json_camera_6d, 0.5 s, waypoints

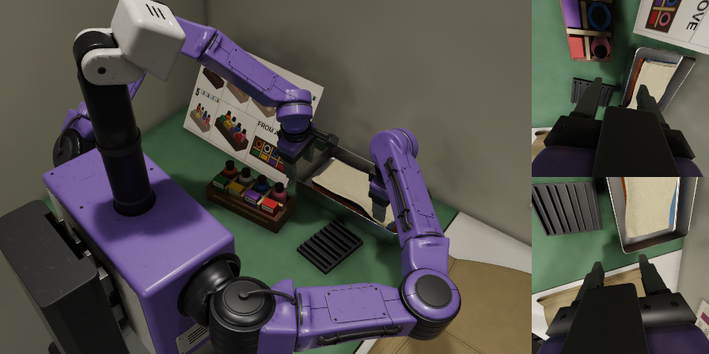R 282 66 1210, 13 59 80, 65 -66 39, 60. L 84 -27 1294, 12 60 79, 61 -67 42, 60. Base. Camera 1062, 0 -71 -70
{"right": {"position": [0.282, 0.066, 1.210], "rotation": [-0.754, -0.466, 0.464, 0.645, -0.659, 0.387], "gripper": 0.060}, "left": {"position": [0.084, -0.027, 1.294], "rotation": [-0.783, -0.434, 0.445, 0.611, -0.671, 0.421], "gripper": 0.060}, "base": [0.000, 0.000, 0.000]}

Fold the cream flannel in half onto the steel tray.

{"right": {"position": [0.272, 0.098, 1.150], "rotation": [-0.735, -0.479, 0.480, 0.673, -0.607, 0.424], "gripper": 0.090}, "left": {"position": [0.014, -0.006, 1.230], "rotation": [-0.788, -0.429, 0.442, 0.612, -0.625, 0.485], "gripper": 0.090}, "base": [0.000, 0.000, 0.000]}
